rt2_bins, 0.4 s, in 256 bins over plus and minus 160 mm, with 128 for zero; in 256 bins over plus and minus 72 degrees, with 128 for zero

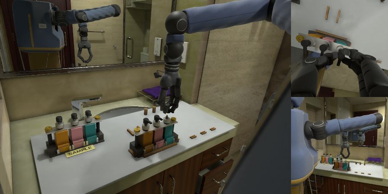R 562 -414 994, 0 -2 -100, -2 -100 2, 10, tips 0 -16 175, 15 16 177, -15 17 177. Base. Camera 133 241 1348, 61 -70 -37, -74 -67 6

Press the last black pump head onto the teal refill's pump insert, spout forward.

0 129 128 128 128 128 128 254 128 128 128 128 128 128 128 128 128 128 128 128
